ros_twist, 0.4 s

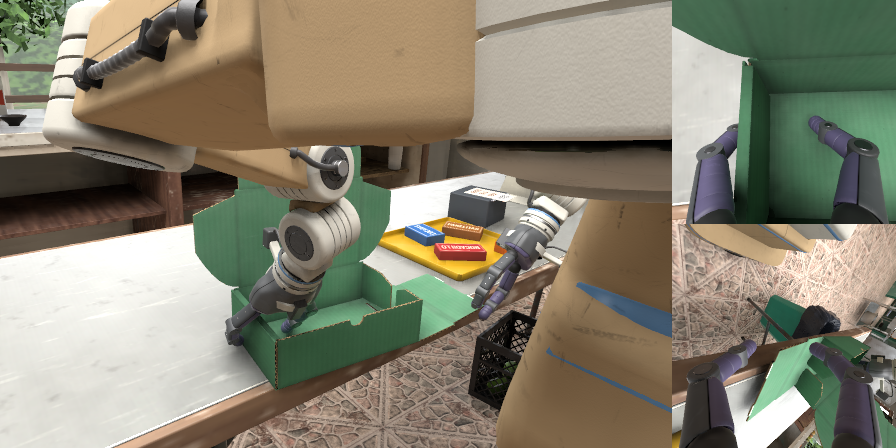R 351 -219 823, 8 66 -74, -25 74 63, 62, tips 0 -41 146, 0 38 147. L 491 104 819, 56 -3 -83, -11 -99 -3, 58, tips 0 37 146, 0 -37 147. Base. Camera -18 402 1183, 73 -60 -32, -63 -78 4

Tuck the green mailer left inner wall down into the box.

right_twist: {linear: {x: 0.004, y: 0.019, z: -0.003}, angular: {x: 0.00, y: 0.00, z: 0.00}}
right_gripper: {position: 0.055}
right_thumb: {thumb_x: 0.000, thumb_y: 0.002, thumb_z: -0.002}
right_index: {index_x: 0.000, index_y: -0.002, index_z: -0.001}
left_twist: {linear: {x: 0.000, y: 0.000, z: 0.000}, angular: {x: 0.00, y: 0.00, z: 0.00}}
left_gripper: {position: 0.064}
left_thumb: {thumb_x: 0.000, thumb_y: 0.000, thumb_z: 0.000}
left_index: {index_x: 0.000, index_y: 0.000, index_z: 0.000}
cmd_vel: {linear: {x: 0.000, y: 0.000}, angular: {z: 0.000}}
